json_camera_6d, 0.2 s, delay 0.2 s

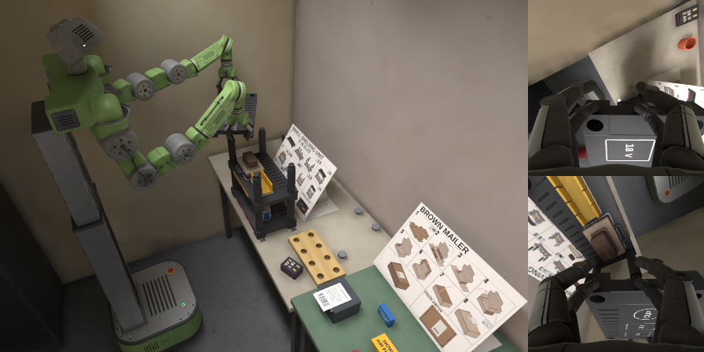R -107 -182 1617, 3 59 81, -100 -1 5, 54, tips 19 -35 146, 18 35 146, -18 37 147, -18 -34 146. L -188 -450 1952, 1 78 62, 100 2 -4, 55, tips 18 36 147, 18 -35 147, -18 -35 147, -18 37 147. Base. Camera 2022, -3 -78 -62
{"right": {"position": [-0.107, -0.182, 1.617], "rotation": [-0.038, 0.810, -0.585, -0.999, -0.014, 0.045], "gripper": 0.054, "thumb": [0.019, -0.035, 0.146], "index": [0.018, 0.035, 0.146], "middle": [-0.018, 0.037, 0.147], "ring": [-0.018, -0.034, 0.146]}, "left": {"position": [-0.188, -0.450, 1.952], "rotation": [0.041, -0.623, 0.781, 0.999, 0.016, -0.041], "gripper": 0.055, "thumb": [0.018, 0.036, 0.147], "index": [0.018, -0.035, 0.147], "middle": [-0.018, -0.035, 0.147], "ring": [-0.018, 0.037, 0.147]}, "base": [0.000, 0.000, 0.000]}

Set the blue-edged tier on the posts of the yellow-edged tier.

{"right": {"position": [-0.016, -0.171, 1.577], "rotation": [0.129, 0.814, -0.567, -0.991, 0.093, -0.093], "gripper": 0.054, "thumb": [0.019, -0.035, 0.146], "index": [0.018, 0.035, 0.146], "middle": [-0.018, 0.034, 0.147], "ring": [-0.018, -0.021, 0.143]}, "left": {"position": [-0.161, -0.412, 1.884], "rotation": [-0.115, -0.601, 0.791, 0.993, -0.086, 0.079], "gripper": 0.056, "thumb": [0.018, 0.036, 0.147], "index": [0.018, -0.036, 0.147], "middle": [-0.018, -0.031, 0.146], "ring": [-0.018, 0.042, 0.147]}, "base": [0.000, 0.000, 0.000]}
